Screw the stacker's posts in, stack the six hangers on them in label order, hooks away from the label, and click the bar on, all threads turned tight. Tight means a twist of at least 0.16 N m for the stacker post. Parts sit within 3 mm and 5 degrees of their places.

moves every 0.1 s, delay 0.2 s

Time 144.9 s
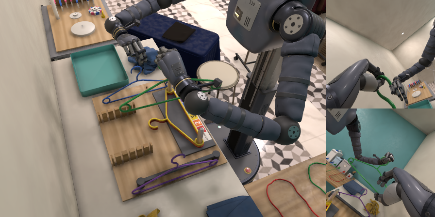C551 R476681462540567438538426445024t515528625i523567626m506566625r490540566l479539560e498666560 L499649429455544578523590463000t515455623i524450625m506449624r490457556l478458551e596678375

hold
hold
hold
R500500500
hold
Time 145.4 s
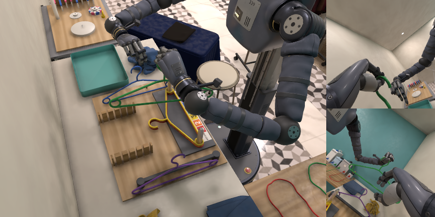C551 R476681462540567438538426445024t515528625i523567626m506566625r490540566l479539560e498666560 L499649429455544578523590463000t515455623i524450625m506449624r490457556l478458551e596678375

Lt501495498i499504498m499502499r500499498l500499498
Lt502489496i498507498m499505498r500499499l500499499
Lt502487494i498508497m499506497
Li497508497m500506497
Li497508496
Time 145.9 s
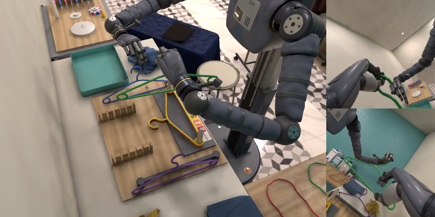C551 R476681462540567438538426445024t515528625i523567626m506566625r490540566l479539560e498666560 L499649429455544578523590463000t515455623i524449626m506449624r490457555l478458550e597678375

Lt502487495
hold
Lr500500501l501501501
hold
hold
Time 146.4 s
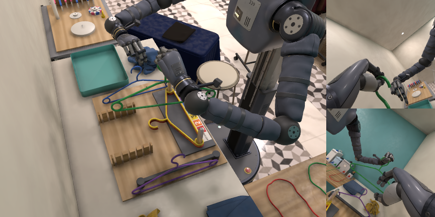C551 R476681462540567438538426445024t515528625i523567626m506566625r490540566l479539560e498666560 L499649429455544578523590463000t515455623i523450625m506449624r490457555l478458550e597678375

hold
hold
hold
hold
hold
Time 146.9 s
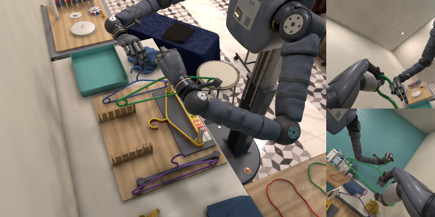C551 R476681462540567438538426445024t515528625i523567626m506566625r490540566l479539560e498666560 L499649429455544578523590463000t515455623i523449625m506449624r490457556l478458551e597678375

hold
hold
hold
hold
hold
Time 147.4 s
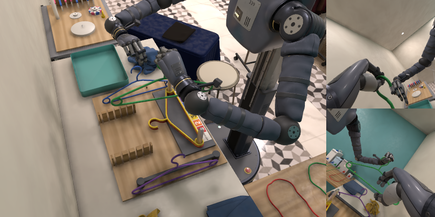C551 R476681462540567438538426445024t515528625i523567626m506566625r490540566l479539560e498666560 L499649429455544578523590463000t515455623i523449625m506449624r490457556l478458551e597678375

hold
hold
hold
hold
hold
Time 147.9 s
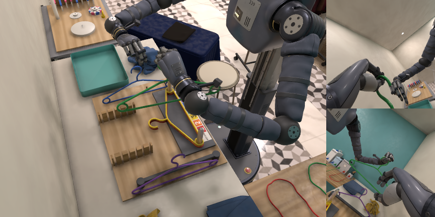C551 R476681462540567438538426445024t515528625i523567626m506566625r490540566l479539560e498666560 L499649429455544578523590463000t515455623i523449625m506449624r490457556l478458551e597678375

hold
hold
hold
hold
Lt502488495i498508497r499500499
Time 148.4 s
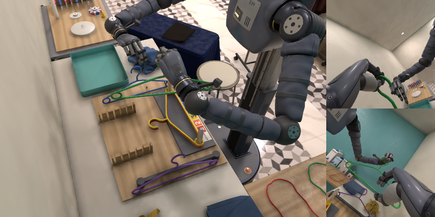C551 R476681462540567438538426445024t515528625i523567626m506566625r490540566l479539560e498666560 L499649429455544578523590463000t515455623i523449625m506449624r490457556l478458551e597678375

R502501499498501499500 Lt500497499i500503499m499501500r499499498l500499498
R505504496496502498500 Lt501497499i499504499m500501500r499500500l500499500
R509507493493504497500 Lt501491497i498507498m500504498r500501502l500501501
R513509490490505495500e517526499 Lt502486494i497509496m500507496r500501502
R515512487488506494500e524534495 Ll500500501
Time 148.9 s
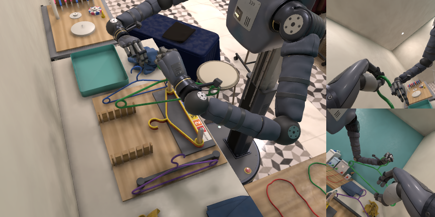C551 R478682460540564434536423447024t515528625i523567626m506566625r490540566l479539560e499668560 L499649429455544578523590463000t515455623i524449626m506448625r489457555l478458550e597678375

R517513485486507494500e529538491 Lt502486494r500499499l500499500
R518514485486508494500e533538488
R518514485486508493500e536537485
R518514485485508493500e536533482
R518514485485508493500e536529480
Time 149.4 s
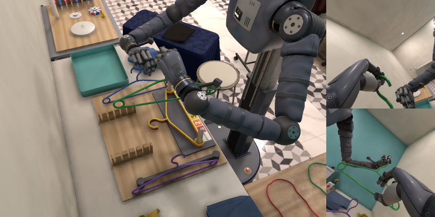C551 R486688453537542417521409463024t515528625i523567626m506566625r490540566l479539560e511685557 L499649429455544578523590463000t515454623i524450625m506449624r490457556l478458551e596678375

R517513486486507493500e537526477
R516512487488506494500e534521477
R514511488490505495500
R511508491492505496500
R507505494495503498500 Li497509497
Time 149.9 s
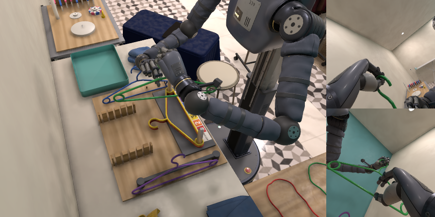C551 R494693446530518406507402483024t515528625i523567626m506566625r490540566l479539560e531700547 L499649429455544578523590463000t515454623i524450625m506449624r490457556l478458551e596678375

hold
R500500500499500500500
hold
hold
R502504494500502500500 Lt501492497i498507497m499504498l501500499
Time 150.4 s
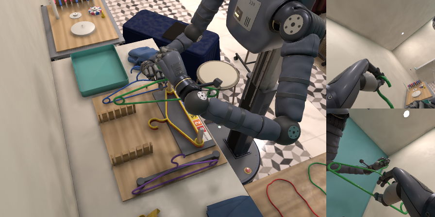C551 R497695443526509404502400492024t515528625i523567626m506566625r490540566l479539560e536702542 L499649429455544578523590463000t515454623i524449626m506449624r490457556l478458551e596678375

R505509489500503500500 Lt501496499i499505498m500502499
R506512486500503500500 Li499504498l501500500
R506511486500503500500
R504510489500503500500
R503507492500503500500 Lt501494498i498505498
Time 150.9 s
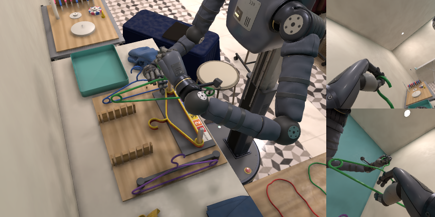C551 R498699438522509403502400492024t515528625i523567626m506566625r490540566l479539560e538703539 L499649429455544578523590463000t515456624i524450625m506449624r490457556l478458551e596678375

R502503493 Lt501492497i498506498m499504498
R503500491 Lt501491496i498507498
R502500490 Lt501489496m499505498
R502500490 Li498508497
R502500491
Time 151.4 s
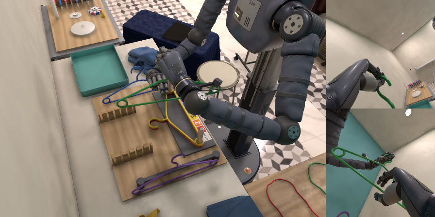C551 R500701433519508402502400492024t515528625i523567626m506566625r490540566l479539560e541704535 L499649429455544578523590463000t515455623i524449626m506449624r490457556l478458551e596678375

R502500492 Lt502491497i498506498m500504498
R501500494 Lt501495498i498504498m500502499
R501499495
R501500496
Lt502492498i499503499
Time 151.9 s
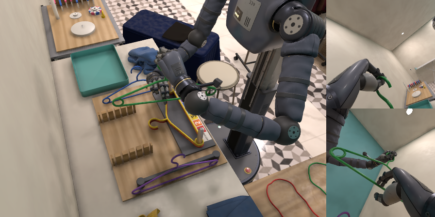C551 R501701429519508402502400492024t515528625i523567626m506566625r490540566l479539560e541703531 L499649429455544578523590463000t515455624i524449626m506449625r490457556l478458551e596678375

R500500499 Li500502499r500501500
hold
hold
hold
R500499502
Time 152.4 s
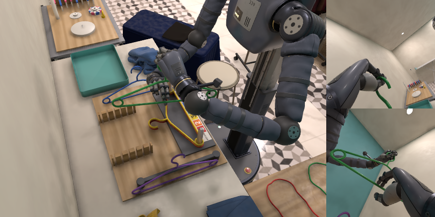C551 R501701428519509402502400492024t515528625i523567626m506566625r490540566l479539560e540703530 L499649429455544578523590463000t515456624i524450625m506449625r490457556l478458551e596678375

R500500503e497500505
R499500503
R499500503
R499500504
R500500504
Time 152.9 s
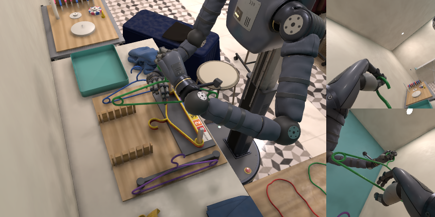C551 R501701429519509402502400492024t515528625i523567626m506566625r490540566l479539560e540703531 L499649429455544578523590463000t515456624i524450625m506449625r490457556l478458551e596678375

R500500504
R500500504
R500500504
R499499504
R499494507
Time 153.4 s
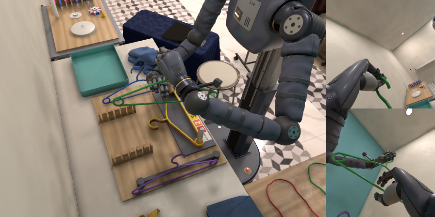C551 R500701431519509402502400492024t515528625i523567626m506566625r490540566l479539560e540703533 L499649429455544578523590463000t515456624i524450625m506449625r490457556l478458551e596678375

R499490510
R499488508
R499488504 Lt502491497i499503499m500503499
R500492501
R500497500
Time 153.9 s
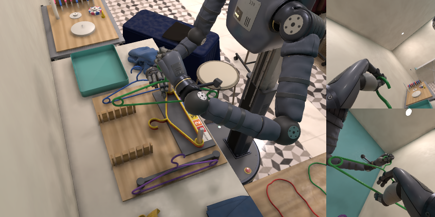C551 R500697434519509402502400492024t515528625i523567626m506566625r490540566l479539560e541704537 L499649429455544578523590463000t515456624i524450625m506449625r490457556l478458551e596678375

hold
hold
R501501497497501500500
R502503493494502499500
R502505489490503498500
